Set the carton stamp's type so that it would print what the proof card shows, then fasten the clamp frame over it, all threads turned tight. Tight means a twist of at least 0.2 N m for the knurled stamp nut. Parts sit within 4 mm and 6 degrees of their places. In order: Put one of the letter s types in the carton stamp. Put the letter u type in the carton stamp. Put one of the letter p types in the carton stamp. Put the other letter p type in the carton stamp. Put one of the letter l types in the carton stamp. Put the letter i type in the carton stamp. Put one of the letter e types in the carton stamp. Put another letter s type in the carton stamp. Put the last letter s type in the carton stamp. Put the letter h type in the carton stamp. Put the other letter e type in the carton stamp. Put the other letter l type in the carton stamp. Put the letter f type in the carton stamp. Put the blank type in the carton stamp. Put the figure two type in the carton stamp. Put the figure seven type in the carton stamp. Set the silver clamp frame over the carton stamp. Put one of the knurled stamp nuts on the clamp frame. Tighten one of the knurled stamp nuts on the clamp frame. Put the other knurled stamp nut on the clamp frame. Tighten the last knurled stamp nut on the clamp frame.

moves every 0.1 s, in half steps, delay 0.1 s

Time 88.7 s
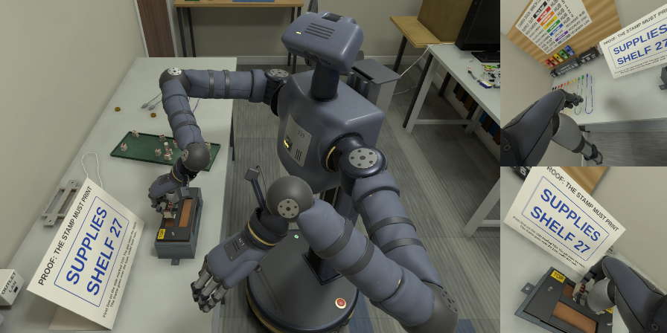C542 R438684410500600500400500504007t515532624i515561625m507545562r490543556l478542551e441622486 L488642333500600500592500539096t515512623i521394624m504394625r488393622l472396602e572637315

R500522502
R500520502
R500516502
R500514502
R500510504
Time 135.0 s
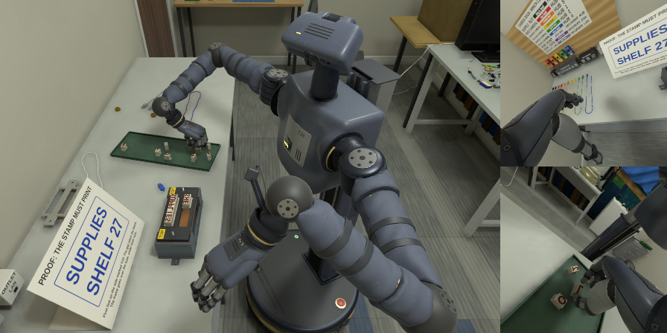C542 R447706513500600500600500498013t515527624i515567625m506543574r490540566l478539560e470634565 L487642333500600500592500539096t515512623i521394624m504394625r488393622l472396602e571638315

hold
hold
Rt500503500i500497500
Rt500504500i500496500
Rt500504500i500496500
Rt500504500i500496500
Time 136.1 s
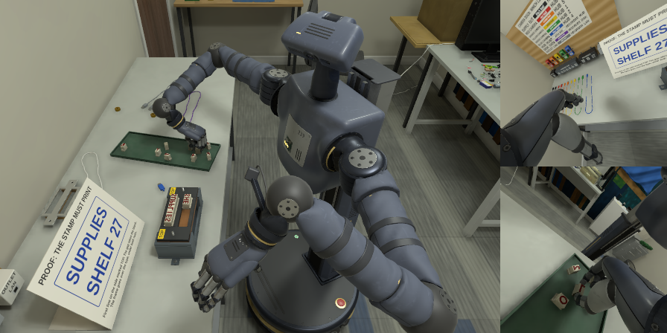C542 R447707513500600500600500498007t515530624i516561625m506544573r490540565l479539559e470634565 L487642333500600500592500539096t515512623i521394624m504394625r488393622l472396602e571638315

R500476500t501514496m500500497r500500497l500500497
R500452498i502488496m500500497r500500497
R501426492m500500497r500500497l500500498
R500412482m500500497r500500497l500501498
R500414458e480478482
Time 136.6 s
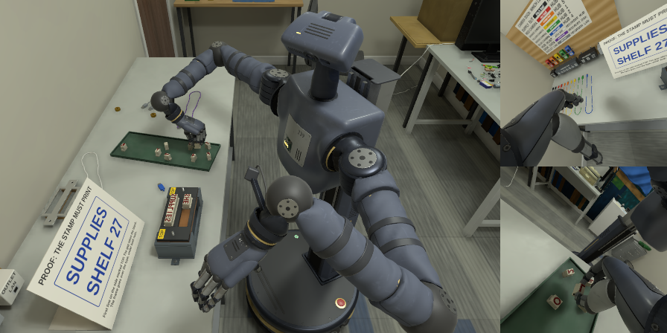C542 R447698512500600500600500498006t515531624i516561625m506544568r491540561l479540555e471633566 L487642333500600500592500539096t515512623i521394624m504394625r488393622l472396602e571638315

R502428432m500500497r500501498l500501498e463470467
R502448411e449470453
R501466401e442472439
R500480398t502514496m500501498r499501499l500501498
R500490398
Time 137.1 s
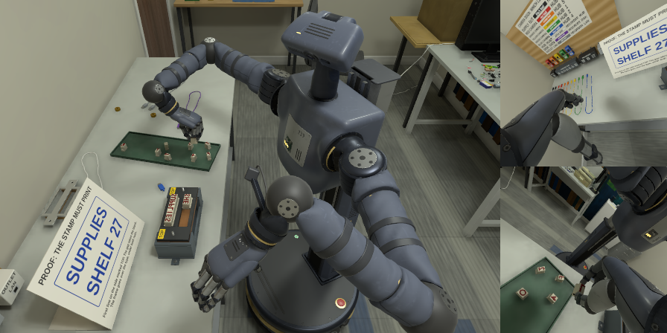C542 R448681494500600500600500498006t515531624i516561625m507544564r491541558l479541552e462626557 L488642333500600500592500539096t515512623i521394624m504394625r488393622l472396602e571638315

R502498395498502500500
R502500393r500501499e450486416
R502500393e456484414
R500500394
R502502393
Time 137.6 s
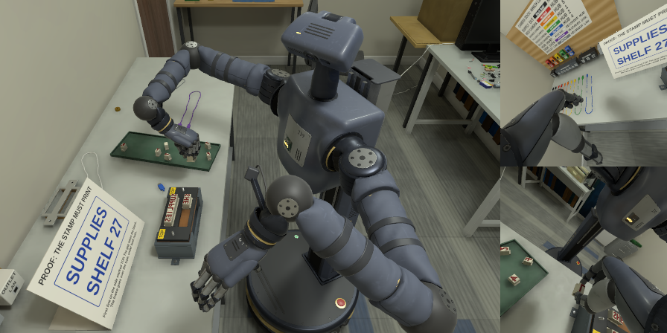C542 R448679465500600500600500498007t515532624i516561625m507545563r490542556l478542551e448621535 L487642333500600500592500539096t515512623i521394624m504394625r488393622l472396602e571638315

R500502394500502500500e471498404
R500500396e477498402
R502500395e485496405
R503500399498500500500e491500406
R501502407e496506412
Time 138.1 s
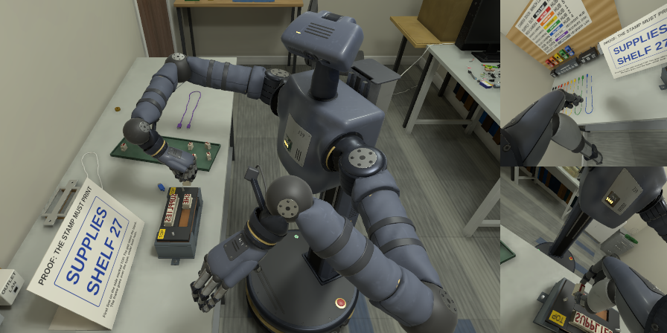C542 R449679437500600501600500497007t515532624i516561625m507545563r490542556l478542551e441621509 L487642333500600500592500539096t515512623i521394624m504394625r488393622l472396602e571637315

R501510430e500508434
R500518454
R498512480
R500504496
hold
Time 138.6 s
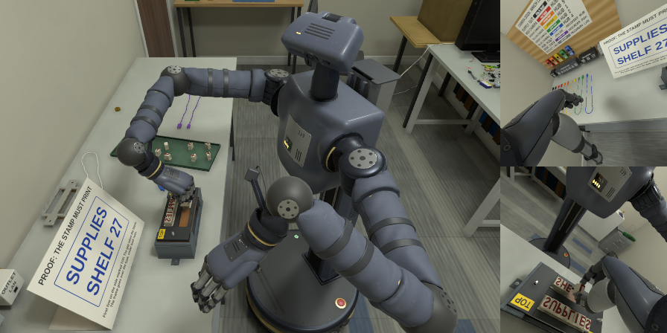C542 R449682421500600501600500497007t515532624i516561625m507545563r490542556l478542551e440623492 L487642332500600500592500539096t515512623i521394624m504394625r488393622l472396602e571638315

hold
R500500500
hold
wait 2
R500504500498502500500
R502510500
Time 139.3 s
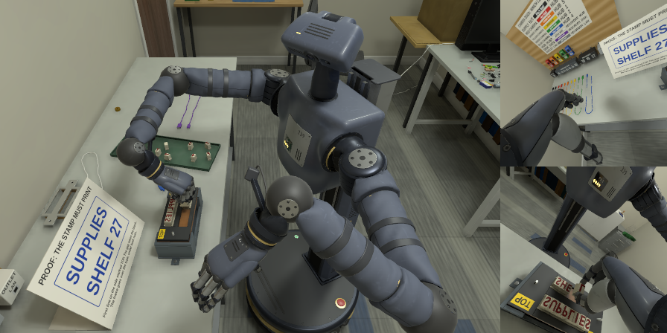C542 R449682421500600500600500497007t515532624i516561625m507545563r490542556l478542551e440623493 L487642333500600500592500539096t515512623i521394624m504394625r488393622l472396602e571638315

R500518502
R500522502
R500522500
R500520500
R500516502
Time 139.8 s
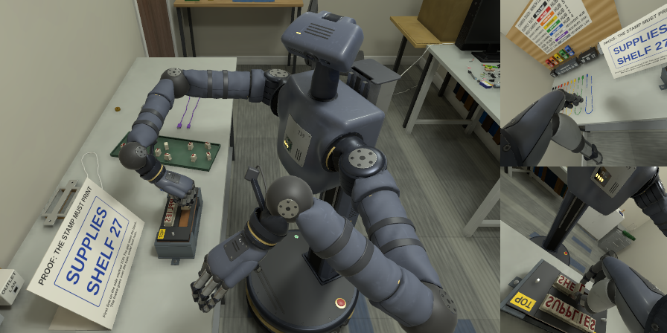C542 R449687421500600499600500496007t515532624i516561625m507545563r490542556l478542551e440625493 L487642333500600500592500539096t515512623i521394624m504394625r488393622l472396602e571638315

R500514502
R500510502
R500508502
hold
hold
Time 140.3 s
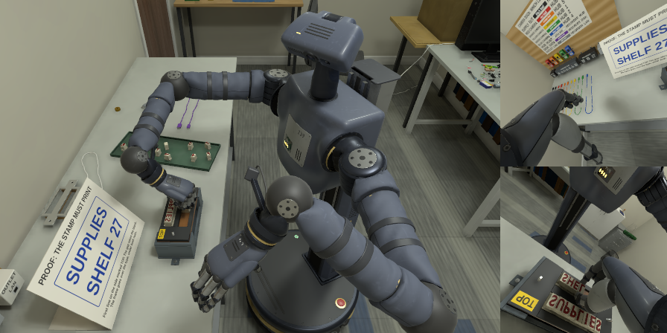C542 R449690421500600499600500496007t515532624i516561625m507545563r490542556l478542551e440627493 L487642333500600500592500539096t515512623i521394624m504394625r488393622l472396602e571638315

hold
Rt501507498i501494498
Rt500499500i500499500
Rt500498500i500501500
Rt500498500i500503500
Ri500502500
Rt500499500
R500498500
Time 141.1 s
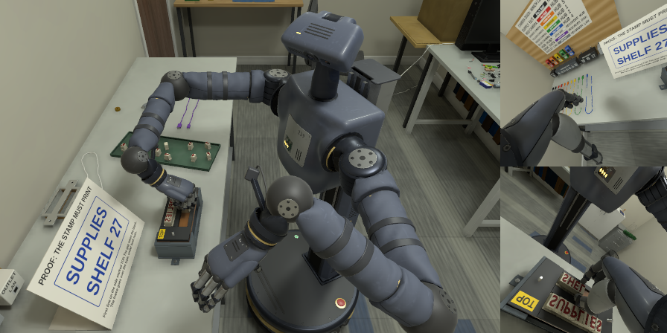C542 R449690421500600499600500496011t515529624i516564625m507545563r490542556l478542551e440628493 L487642333500600500592500539096t515512623i521394624m504394625r488393622l472396602e571638315

R500492500t500499500i500501500m500499504r500499502l500499501
R500480502t500499500m500498507r500498506l501498506e502482504
R500466502500502500500i500502500m500500505r500499506l500499504
R504458520500510500500m500500502l500499503
R507458554500522500500m500500502r500500502l500500502
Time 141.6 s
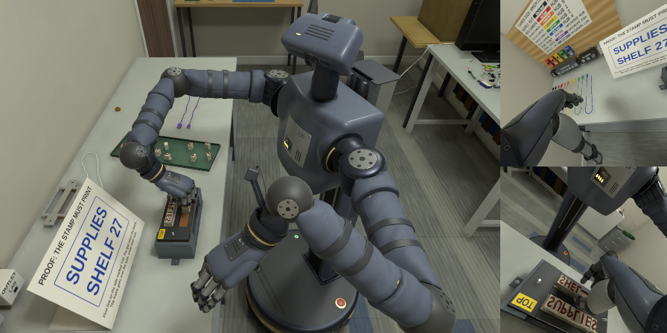C542 R449685421500600499600500495012t515528624i516566625m507544569r490540562l478540555e440625494 L487642332500600500592500539096t515512623i521394624m504394625r488393622l472396602e571638315

R510468585500532500500t500499500m500500502r500500502e507478614
R512482603500538498500m500500502r500500502l500500502e517486633
R512496609500540498500m500500502r500500502e529496638
R512500607500542500500m500500502r500500502l500500502e543500639
R514500603500544500500m500500502e557506637
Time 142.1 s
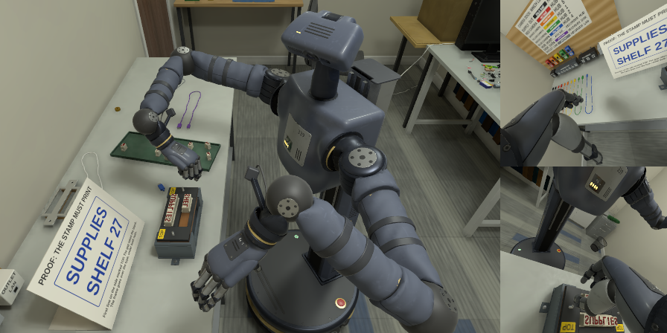C542 R452680446499600499593500464013t515527624i516567625m507543571r490540565l478540558e443620523 L487642333500600500592500539096t515512623i521394624m504394625r488393622l472396602e572637315

R514498605500544498500m499500502l501500501e569512630
R514500607502544498500m499500502e580518623
R512500607502544498500l501499501
R512504605500544498500i499500500
R514506605500544500500
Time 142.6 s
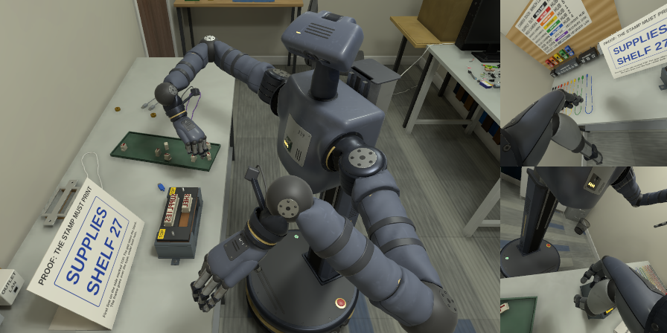C542 R455680474500600499571500429013t515527624i516567625m506543574r490540566l479539560e463625558 L487642333500600500592500539096t515512623i521394624m504394625r488393622l472396602e572638315

R514516603502544500500
R511530599502542500500
R510548587502538498500
R508566568502534498500e593540529
R504570542502526500500e562526516
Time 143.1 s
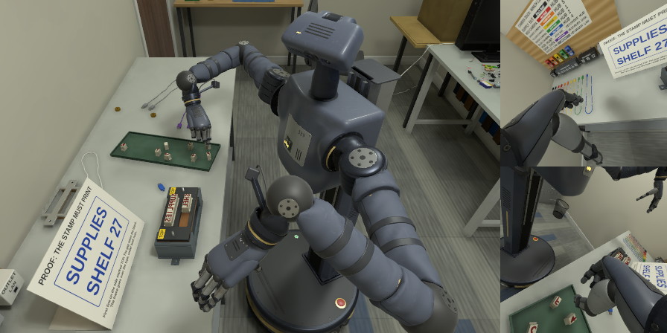C542 R458688499500600499539499408013t515527624i515567625m506543574r490540566l479539560e495638579 L488642333500600500592500539096t515512623i521394624m504394625r488393622l472396602e572638315

R500560518502516500500
R501540506
R500518502500502502500
hold
hold
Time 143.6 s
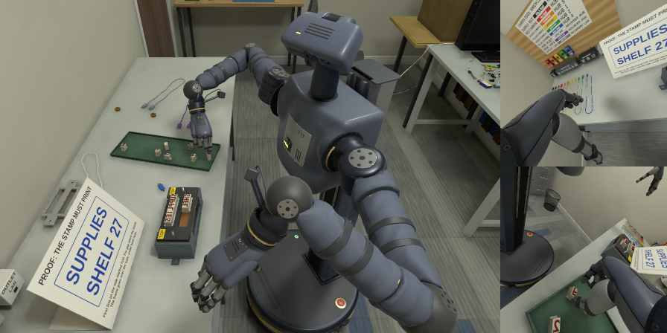C542 R459699503500600500529500404013t515527624i515567625m506543574r490540566l479539560e503641581 L487642332500600500592500539096t515512623i521394624m504394625r488393622l472396602e572638315

hold
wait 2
R500500498
R500510500
R500528502
R500536502
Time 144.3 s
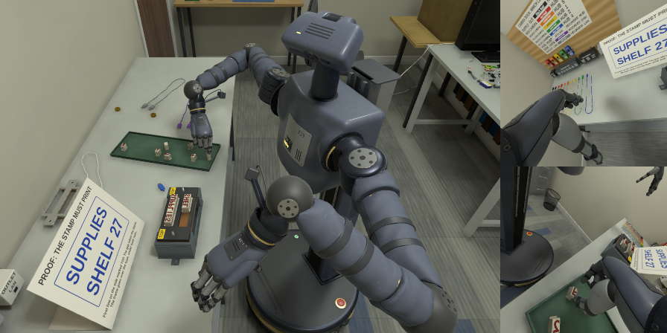C542 R459700503499600500529500404013t515527624i515567625m506543574r490540566l479539560e503641581 L488642333500600500592500539096t515512623i521394624m504394625r488393622l472396602e571638315

R500536500
R500524500
R500512500
R500502500500500500500
hold
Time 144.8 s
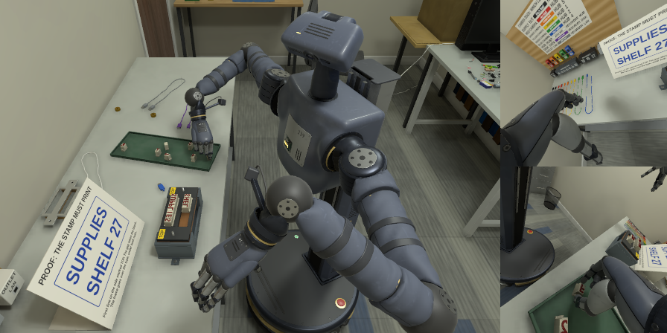C542 R459707504500600500529500404013t515527624i515567625m506543574r490540566l479539560e502640580 L487642333500600500592500539096t515512623i521394624m504394625r488393622l472396602e571638315

hold
Rt500504500i500496500
hold
Ri500495500
Rt500503500i500495500
Rt500501500i500497500
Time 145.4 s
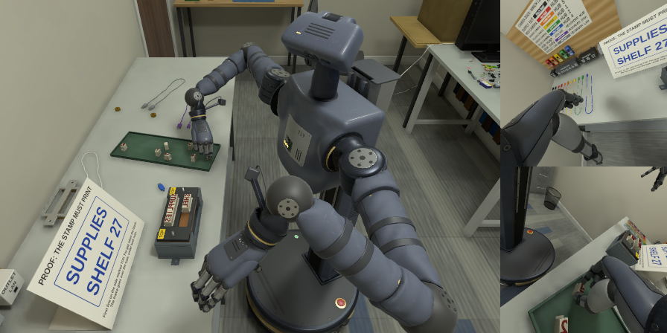C542 R459707504500600500529500404008t515530624i515563626m506543574r490540566l479539560e502640580 L487642333500600500592500539096t515512623i521394624m504394625r488393622l472396602e571638315

Rt501504499i501496498r500500499l500500499
Rt501509498i502491497m500500497r500500497l500500497
Rt501514496i502487496
R500486500t501513496m501500497r500500497l501500497
R500462500t501514496i502487496m501500497r500500497l501501497
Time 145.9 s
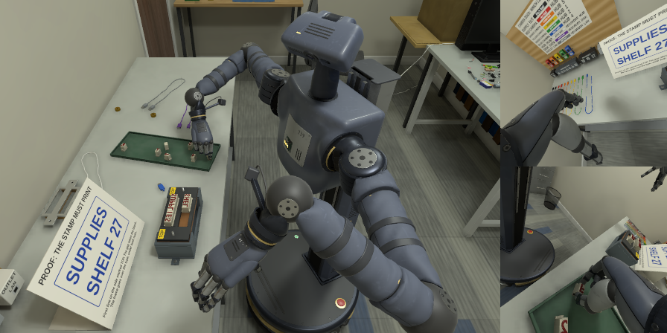C542 R459707504500600500529500404006t515531624i516561625m506543571r490540563l479539557e502640580 L487642333500600500592500539096t515512623i521394624m504394625r488393622l472396602e571638315

R499434494500494500500m500500497r500500497
R499412486500482500500m500500497r500500497l500500498
R497408464500472500500m500500497r500500497l500500498
R492420436500464498500
R488440413500460498500m500500497r500501498l500501498
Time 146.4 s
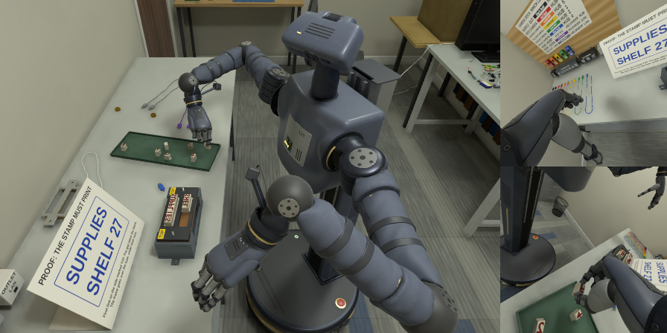C542 R458687498499600500542500409006t515532624i516562625m507543567r490540559l479540553e498639579 L488641333500600500592500539096t515512623i521394624m504394625r488393622l472396602e571638315

R486462399502458500500
R488478391500456500500e372444416
R488490389500454500500t502513496m500501498r499501499l500501499e378444399
R486496391500454500500e391452388
R488500389500454500500e404464378
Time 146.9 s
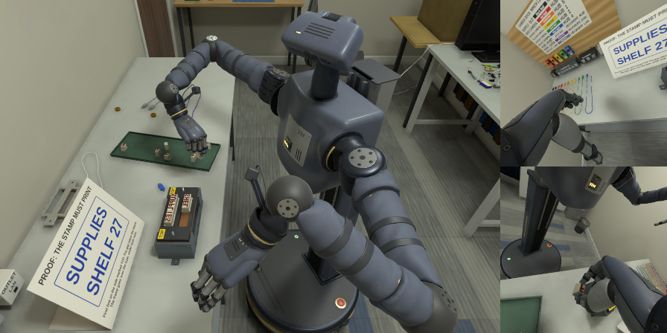C542 R455680471500600501575501434006t515532624i516562625m507544564r490541557l478541551e465625560 L488642333500600500592500539096t515512623i521394624m504394625r488393622l472396602e572637315

R488500389498454500500m500501499r500501499e418478371
R488500389498454500500e431486364
R488500389498456500500e445494359
R490500388500458500500e458502355
R490500390500460500500e472506356
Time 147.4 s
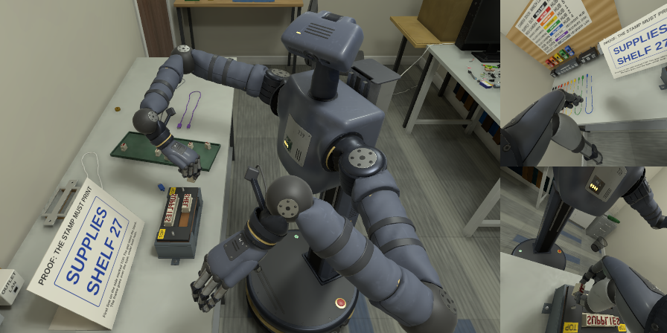C542 R451680441500600500595500470007t515532624i516562625m507545562r490542556l478541551e444619524 L487642333500600500592500539096t515512623i521394624m504394625r488393622l472396602e571638315

R488500393498464502500e487504363
R490506411498472502500
R494514438500482500500
R495516466500490500500
R497508488498496502500
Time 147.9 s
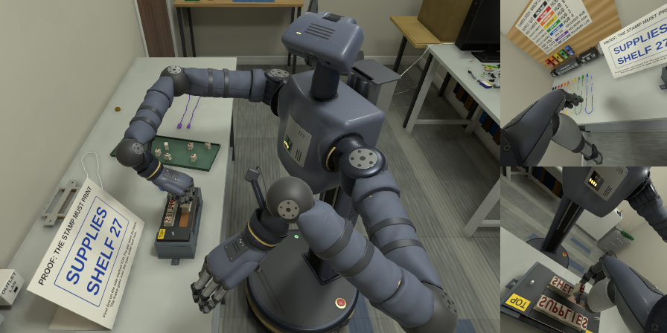C542 R449682418501600501600499496007t515532624i516562625m507545562r490542556l478541551e440622491 L488642332500600500592500539096t515512623i521394624m504394625r488393622l472396602e571638315

hold
hold
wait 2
R500500500
hold
R500502500
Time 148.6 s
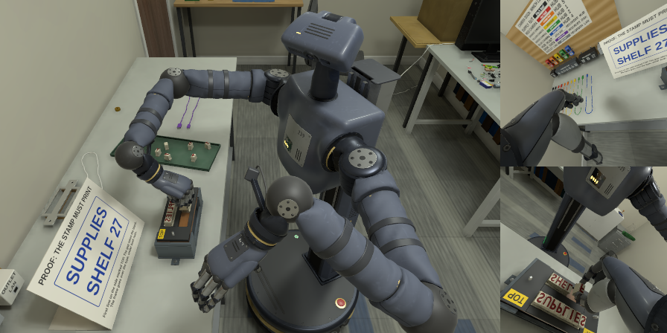C542 R449682417500600500600500497007t515532624i516562625m507545562r490542556l478541551e441623489 L487642333500600500592500539096t515512623i521394624m504394625r488393622l472396602e571638315

R502506500498504500500
R502512500496506498500
R500518502
R500520502
R500520502
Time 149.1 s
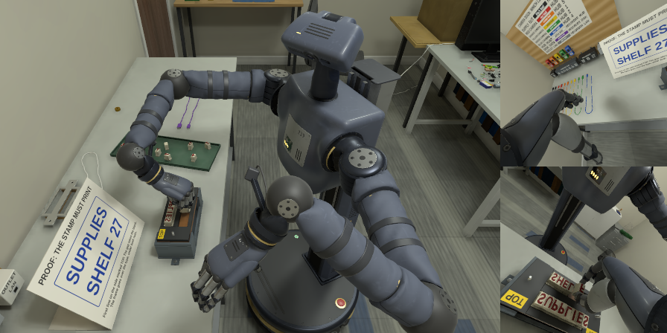C542 R449685417501600498600499494007t515532624i516562625m507545562r490542556l478541551e440625491 L487642333500600500592500539096t515512623i521394624m504394625r488393622l472396602e571638315

R500518502e500502498
R500516502
R500512500
R500510502
R500506502t503514496i501487496r500501500
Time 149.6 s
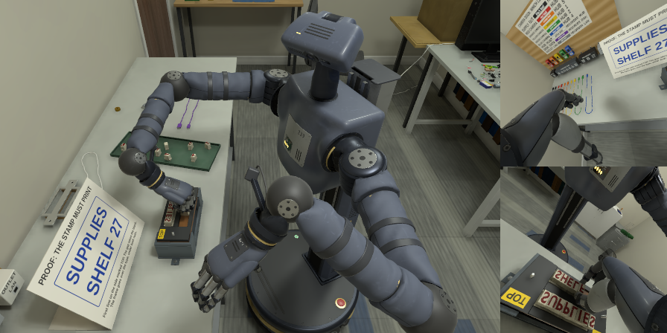C542 R449690418501600498600499494007t515532624i516561625m507545562r490542556l478541551e440626491 L487642333500600500592500539096t515512623i521394624m504394625r488393622l472396602e571638315

hold
hold
hold
Rt501507498i501494498
Rt499500500i500499500
Rt500498500i500501500
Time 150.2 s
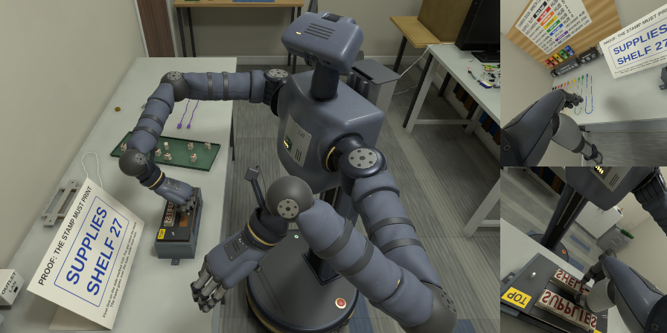C542 R449690418501600498600499494007t516531624i515562625m507545562r490543556l478541551e440627491 L487642333500600500592500539096t515512623i521394624m504394625r488393622l472396602e571638315

Rt500497500i500503500
Ri500503500
hold
Rt500499500i500502500m500500502r500499502l500499502
Rm500499507r500498506l500498505
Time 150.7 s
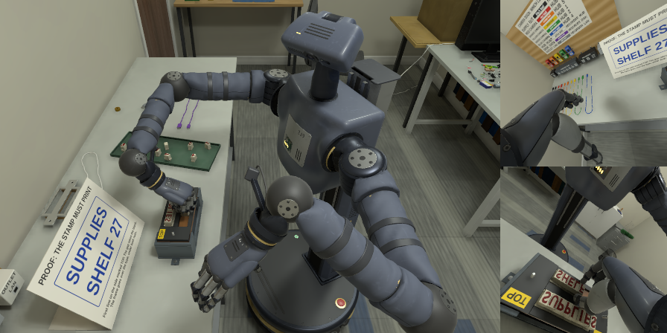C542 R449690418501600498600499494012t516528624i515565626m507545562r490543556l478541551e440627491 L487642333500600500592500539096t515512623i521394624m504394625r488393622l472396602e571638315

R500498500m500498508r500499504l500499504
R500494500m500499504r500497504
R500482502t499499500m500500502r500498503l501500502
R500466502500502500500m499500502r500499503
R494458521500508500500r500500502l500500502
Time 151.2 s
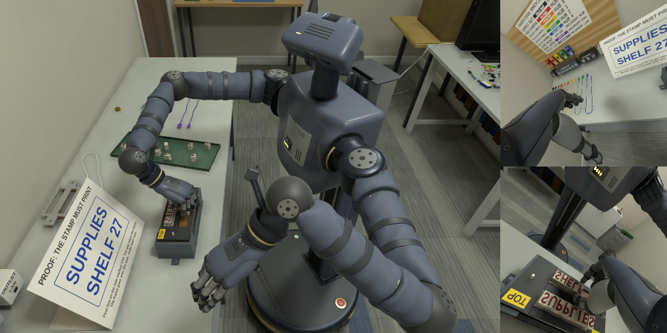C542 R449688418501600498600499494013t515527624i515567626m507544570r490539563l479540556e440626491 L487642332500600500592500539096t515512623i521394624m504394625r488393622l472396602e571638315

R483456554500518500500m500500502r500500502l500500502e500470568
R470466589500526500500m500500502e504472604
R462484610500532500500m500500502r500501501e509488622
R461498620502536498500m500500502l500500501e518504629
R461500618502538498500e530504628 L500500500
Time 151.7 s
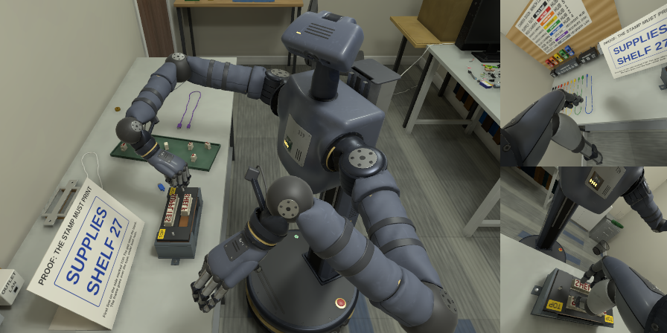C542 R442680437500600498596500473013t515527624i515567626m506543573r490540566l478540559e441621511 L487642333500600500592500539096t515512623i521394624m504394625r488393622l472396602e571638315

R461500616500540500500l500499501e539504621
R461500616500542500500e547508614
R461500618502542500500e552512604
R459500620502542498500e557514595
R459500620502542498500e563518589
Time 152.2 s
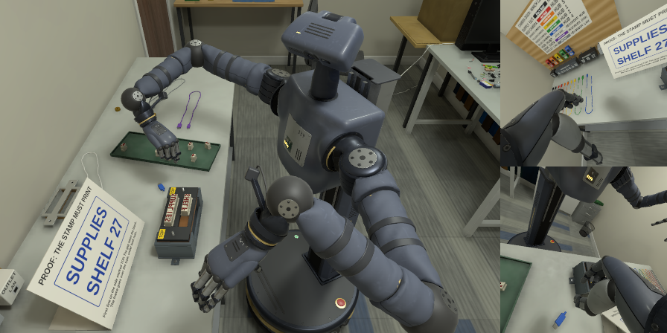C542 R431680469500600498579499439013t515527624i515567626m506543574r490540566l478539560e452623543 L488642333500600500592500539096t515512623i521394624m504394625r488393622l472396602e572638315

R461498618502542500500e561518577
R461502618502540500500e561520567 L500500500
R461504618502540500500e557516555
R461516616502540500500
R460530612502538500500
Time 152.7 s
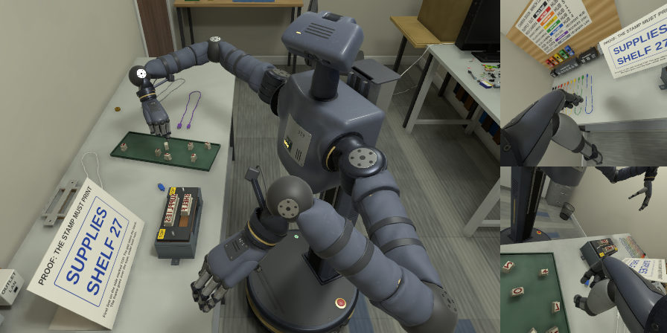C542 R421680501500600499550499414013t515527624i515567626m506543574r490540566l478539560e468627563 L488642333500600500592500539096t515512623i521394624m504394625r488393622l472396602e572638315

R467550596502534500500
R477568571502528500500
R486572544502520500500
R494562519502512502500
R498540504500506502500
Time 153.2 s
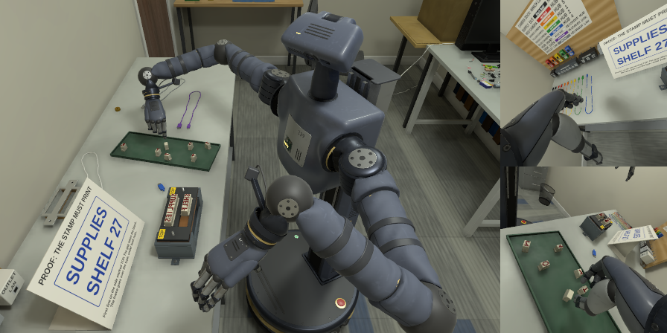C542 R414696521501600500526500404013t515527624i515567626m506543574r490540566l478539560e476633569 L487642333500600500592500539096t515512623i521394624m504394625r488393622l472396602e571638315

hold
R500502500
hold
R500500498
hold
hold
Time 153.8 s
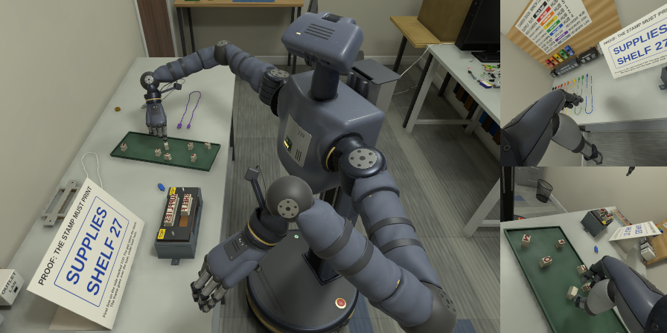C542 R414699521500600500525500403013t515527624i515567626m506543574r490540566l478539560e476633569 L487642333500600500592500539096t515512623i521394624m504394625r488393622l472396602e571638315

hold
R500518498
R500536498
R500540500
R500532502500498500500
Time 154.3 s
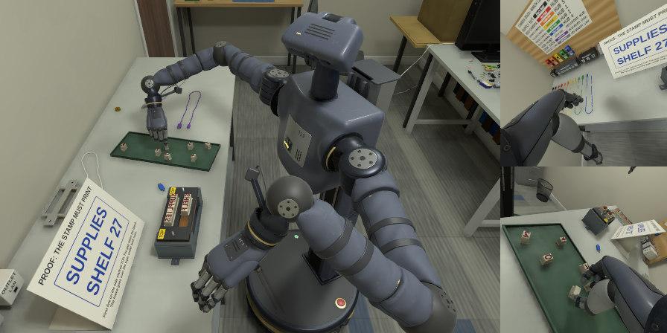C542 R414704520500600500525500403013t515527624i515567626m506543574r490540566l478539560e475634568 L487642333500600500592500539096t515512623i521394624m504394625r488393622l472396602e571638315

R500518500
hold
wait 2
Rt500504500i500495500
hold
Rt500504500i500495500
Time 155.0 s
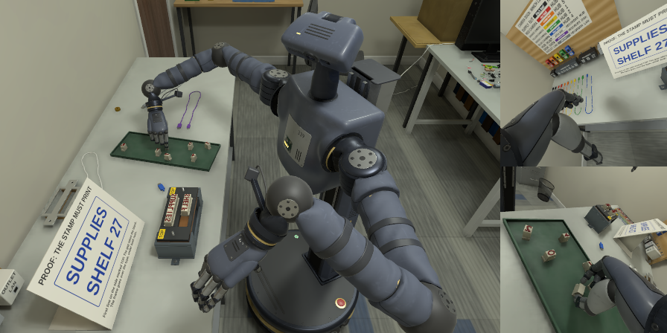C542 R414707520500600500526500403012t515528624i515566626m506543574r490540566l478539560e474635568 L487642333500600500592500539096t515512623i521394624m504394625r488393622l472396602e571638315

Rt500504500i500494500
Rt500502499i500496499
Rt501508498i502491497m500500498r500500498l501501498
Rt501514496i502487495m500500497r500500497
Rt501515496m500500497r500500497l501501497
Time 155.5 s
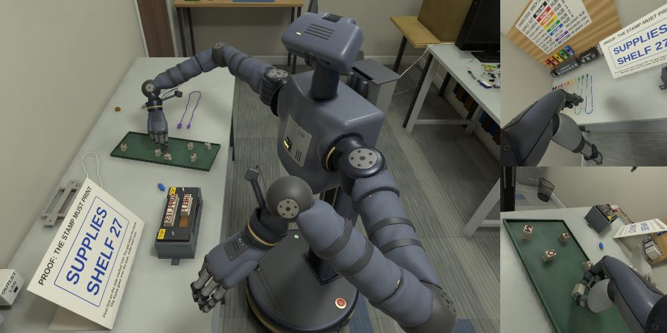C542 R414707520500600500526500403007t515530624i516561626m506543574r490540565l479539559e474635568 L487642333500600500592500539096t515512623i521394624m504394625r488393622l472396602e571638315

R502488500t502516496i502487496m500500497r500500497
R502464500m500500497r500500497l500500498
R501434494500496500500m500500497r500500497l500500498
R505410485500486500500t501514496i502485495m500500497r500500497l500500498e502482498
R512404461500476500500e489476491
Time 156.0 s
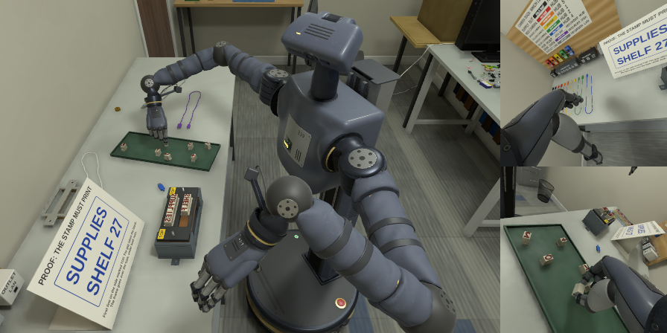C542 R414700520500600500527500404006t515532624i516561626m507544569r490540561l479540555e475634569 L487642333500600500592500539096t515512623i521394624m504394625r488393622l472396602e571638315

R523414427500468500500m500500497r500501497l500501498
R531436403502464500500
R535460386502460498500m500500497l500501498
R539480380500460498500
R541494380500458498500m500501498r499501499l500501498e442478441
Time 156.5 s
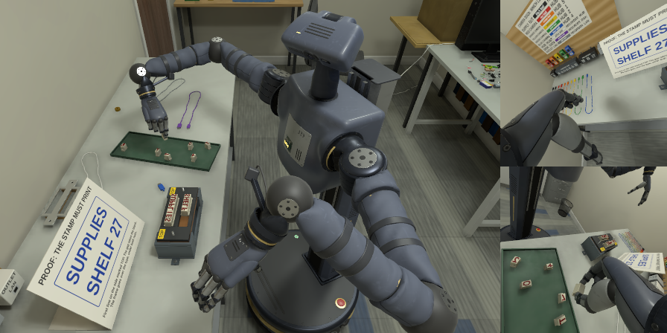C542 R420680500500600500553501415006t515532624i515561626m507544565r490541557l478541552e468628563 L488642333500600500592500539096t515512623i521394624m504394625r488393622l472396602e571638315

R541498378498458500500e439474429
R541500378498456500500e436476416
R541500378500456500500e437486406
R539500376500456500500e440488393
R539500376498458500500e447488386
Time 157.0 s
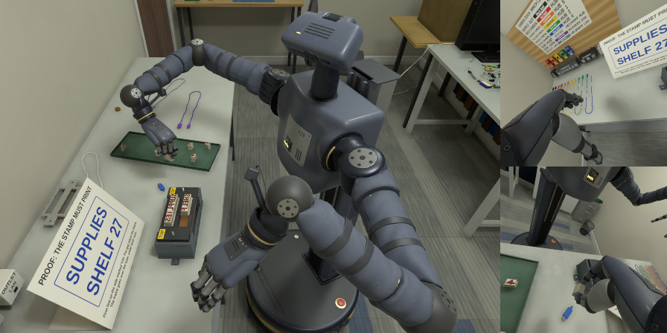C542 R431680468500600501582501443006t515532624i515561626m507545563r490542556l478542551e452622543 L487642333500600500592500539096t515512623i521394624m504394625r488393622l472396602e571638315

R541500378498460500500e457488382
R541500378498460500500e464496371 L502500500
R541498378498462500500e473504366
R539500382500464500500e485506367
R536502392500470500500e499502378
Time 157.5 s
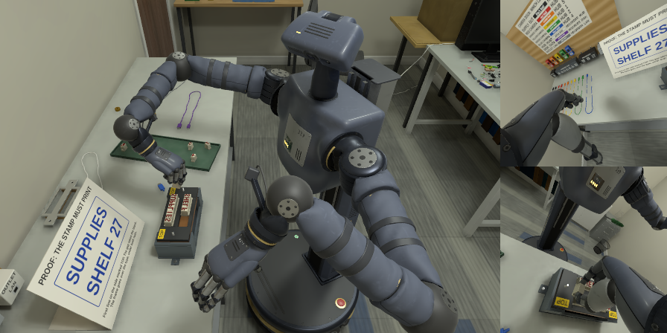C542 R442680434500600500597500478006t515532624i515561626m507545563r490542556l478542551e441621509 L488642332500600500592500539096t515512623i521394624m504394625r488393622l472396602e572637315

R528506413498476500500e505506401
R519512442498486500500e506510433
R511514469498492500500
R505508489
hold
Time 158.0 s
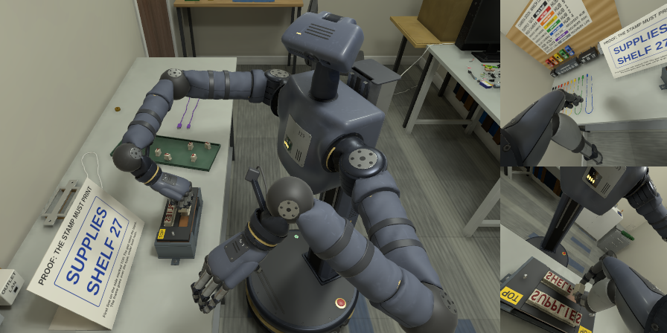C542 R449682414500600500600500497006t515532624i515561626m507545563r490542556l478542551e441623486 L488642332500600500592500539096t515512623i521394624m504394625r488393622l472396602e571638315

R500500500
hold
hold
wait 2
R500504502500502500500
R500510502
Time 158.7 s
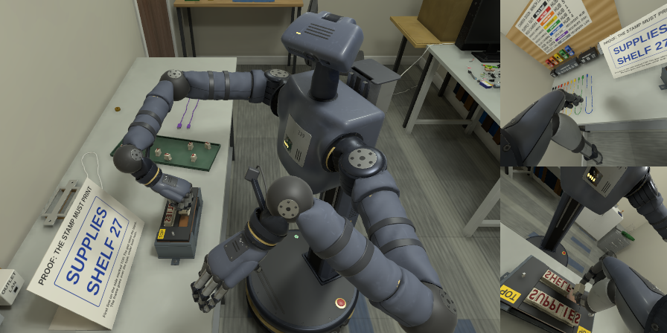C542 R449682414500600499600500497006t515532624i515561626m507545563r490542556l478542551e441623486 L488642332500600500592500539096t515512623i521394624m504394625r488393622l472396602e571638315

R500518500500502498500
R498522500
R498522500
R500520502
R500516502
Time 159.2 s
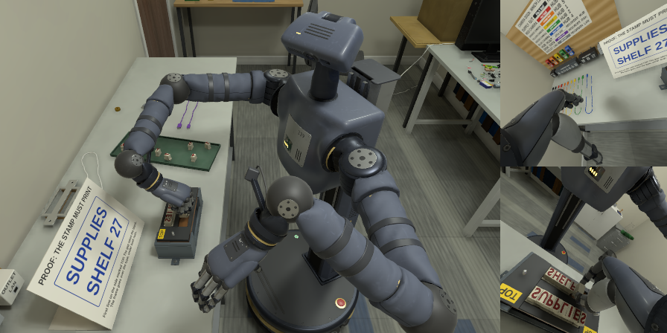C542 R448687414501600499600499496006t515532624i515561626m507545563r490542556l478542551e441626486 L488642332500600500592500539096t515512623i521394624m504394625r488393622l472396602e571638315

R500514502
R500510502
R500508504
R500504502
hold
